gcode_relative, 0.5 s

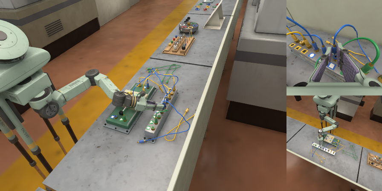R 832 287 113, 81 46 -37, 48 -88 -4, 13. Base. Camera 1173 -489 893, -38 67 -63, 90 43 -9

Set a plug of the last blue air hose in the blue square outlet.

G91 G1 X-5.1 Y-5.5 Z-1.4 A0.0 B0.0 C0.4 S0.0
